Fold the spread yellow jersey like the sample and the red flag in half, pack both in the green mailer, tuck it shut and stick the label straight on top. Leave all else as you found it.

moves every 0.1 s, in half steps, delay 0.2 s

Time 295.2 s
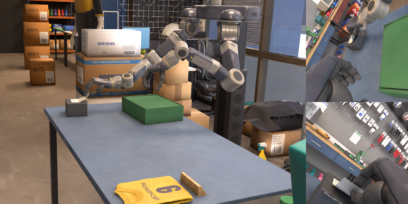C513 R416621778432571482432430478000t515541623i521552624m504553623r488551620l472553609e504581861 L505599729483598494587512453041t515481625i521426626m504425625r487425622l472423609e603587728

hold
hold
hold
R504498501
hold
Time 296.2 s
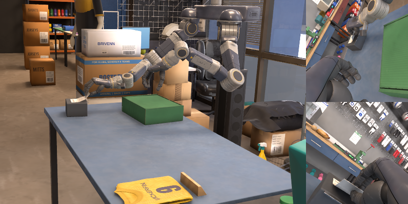C513 R416621778432571482432430479000t515541623i521552624m504553623r488551620l472553609e504581861 L505599729483598494587512453041t515481625i521426626m504425625r487425622l472423609e603587728

R499492501
R497488500
R496484501499500501500
R494482500
R492478500
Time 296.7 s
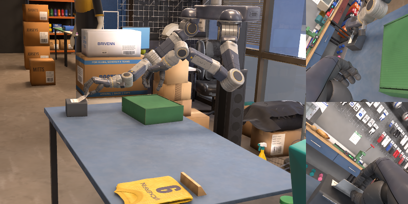C513 R415620778432571482432429479000t515541623i521552624m504553623r488551620l472553609e504581861 L505599729483598494587512453041t515481625i521426626m504425625r487425622l472423609e603587728

R494474500
R496474501500500503500
R497476503e490488501
R499478501500500503500
R501476501499500504500
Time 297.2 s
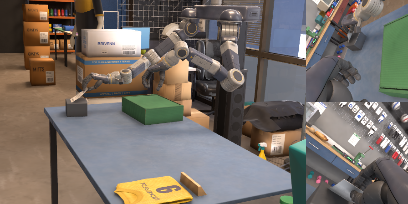C513 R413614777431570481434428479000t515541623i521552624m504553623r488551620l472553609e502580861 L505599729483598494587512453041t515481625i521426626m504425625r487425622l472423609e603587728

R504476501497500506500
R504476504497500509500
R507478504497500509500
R507478504497500509500
R507478504497500509500
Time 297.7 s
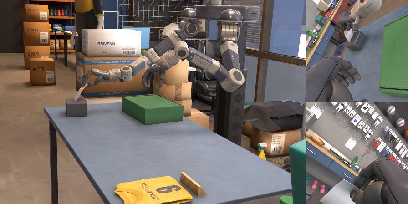C513 R414607777427565480438424480000t515541623i521552624m504553623r488551620l472553609e501579863 L505599729483598494587512453041t515481625i521426626m504425625r487425622l472423609e603587728

R507482504497500509500
R509484503499500507500
R510486504499498507500
R511486506497498509500
R513488507497498509500
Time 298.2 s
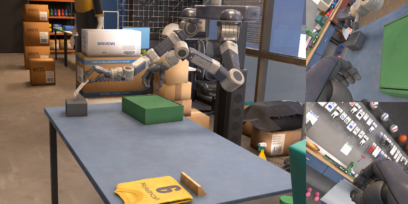C513 R415602777423560479443420481000t515541623i521552624m504553623r488551620l472553609e501579865 L505599729483598494587512453041t515481625i521426626m504425625r487425622l472423609e603587728

R516488507497498509500
R516488507497498509500
R518490507499498507500
R518492507497498506500
R516494507497498506500
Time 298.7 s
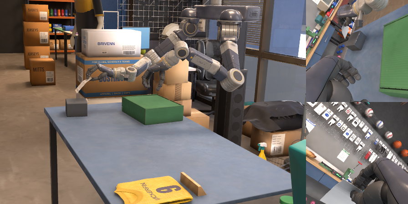C513 R419599779419553476450415482000t515541623i521552624m504553623r488551620l472553609e502581868 L505599730483598494587512453041t515481625i521426626m504425625r487425622l472423609e603587728

R513496504497498506500
R510498504499500504500m500495497
R507498504
hold
hold
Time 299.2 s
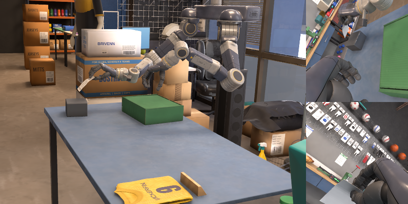C513 R422598779416549474454413483000t515541623i521552624m504552623r488551620l472553609e504583871 L505599730483598494587512453041t515481625i521426626m504425625r487425622l472423609e603587728

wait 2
R510498501 L500500503t500498500i500502500m500502500r500502500l500502500
R518498498500498500500 L499500507500502500500t500494499i500503499m500501500
R528498497 L499502510501504499500t500498500i500501500m500502500l500502500
R538496496500498500500 L497504511500504497500
R549498495500498500500e509510508 L494504511500504497500
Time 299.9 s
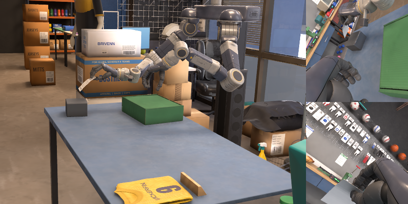C513 R424598779417549474454413483000t515541623i521552624m504552622r488551620l472553609e504584871 L505599730483598494587512452037t515479625i521428625m504427625r487426622l472424609e602587728

R557500494499496499500 L493506513500506497500
R558498495 L493506516500506497500
R559498494500496500500 L493506516501506496500
R559498494500496500500 L493506516501506496500
R559498497501496499500 L493506516500506497500
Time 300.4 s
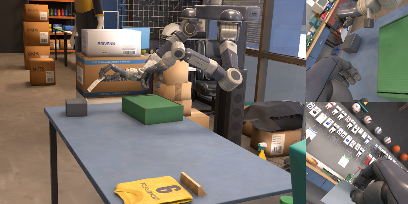C513 R437598777418549472454413482000t515541623i521552624m504552622r488551620l472553609e508588874 L503601733486599495585510448036t515479625i521427626m504428625r487427622l473425609e600586727

R558498498 L493506518501506499500
R558498498499496499500e514512506 L494506517503506497500
R561500498e514510506 L493506516501506496500
R559500500500496500500 L492506514500506497500
R558498501500496500500 L493506516500506497500
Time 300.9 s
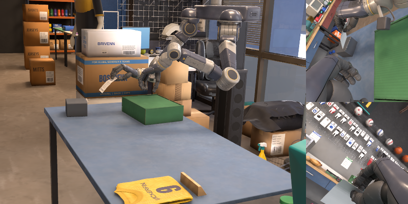C513 R454598775419550469454414480000t515541623i521552624m504552622r488551620l472553609e514592876 L501603737489599497582508444036t515479625i521427626m504428625r487427622l473425609e596585727

R557498503499498499500 L493506516500508497500
R558498501500496497500 L493506516500508497500
R559500503 L493506516501506496500
R558502504500496500500 L493506516503506497500
R557502505500496500500e514510506 L493506516501506499500
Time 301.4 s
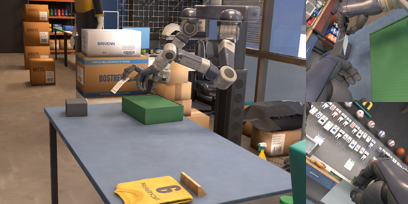C513 R472598775421551466453414478000t515541623i521552624m504552622r488551620l472553609e521597878 L499605741492600498578505438036t515479625i521427626m504428625r487427622l473425609e592583726

R557504505499496499500e514508506 L493506516500506497500
R558508507499496499500e520510506 L493506516500506497500
R557512508500496500500 L493506516500506497500
R557514508501496499500 L493506516500506497500
R557514508 L493506516501506496500
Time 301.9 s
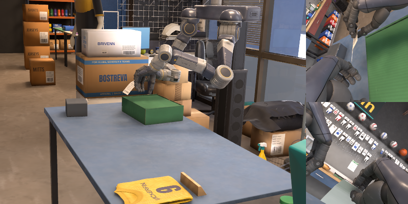C513 R488600776423552463454414477000t515541623i521552624m504552622r488551620l472553609e527600880 L496607745495600500574503433036t515479625i521427626m504428625r487427622l473425609e588582726

R555514510499496499500 L493506516503506497500
R550514510 L493504513501504499500
R540512508500498500500 L494504511500504497500
R530510507501498499500 L497502509
R520506506 L499500507500502500500
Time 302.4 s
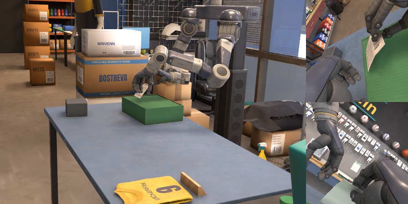C513 R502604778425553460454415475000t515541623i521552624m504552622r488551620l472553609e532602881 L494609749498600501571502429036t515479625i521427626m504428625r487427622l473425609e584581726

R510502504
hold
L501500501
hold
hold
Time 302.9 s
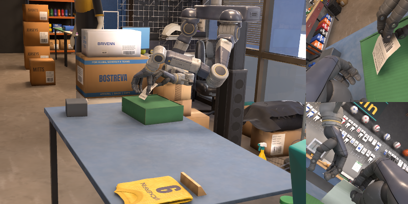C513 R506605778425553460453415475000t515541623i521552624m504552622r488551620l472553609e532602881 L494610750499600501570502428036t515479625i521427626m504428625r487427622l473425609e583581726

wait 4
R500502503
R500506503
R500508503
R501510501
R501512501
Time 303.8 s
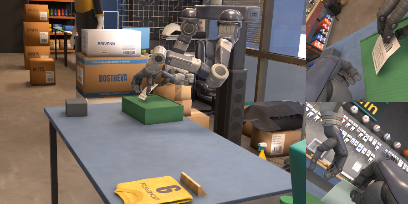C513 R506606778425553460453415475000t515541623i521552624m504552622r488551620l472553609e532602881 L494610749499600501570502428036t515479625i521427626m504428625r487427622l473425609e583581727

R501514501
R501512501 L501500507
R503510503 L499500513
R503510503 L497502520
R504508504 L497502525
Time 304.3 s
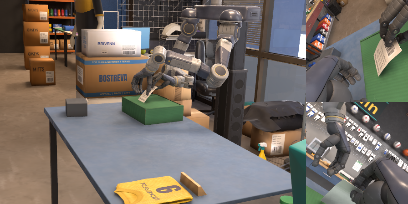C513 R506609778425553460453415475000t515541623i521552624m504552622r488551620l472553609e532602881 L494610750499600501570502428036t515479625i521427626m504428625r487427622l473425609e583581727

R507506504 L499504527e496500501
R509508506 L500506528
R510510507 L500506528
R510510507 L500506528
R510512507 L502506527
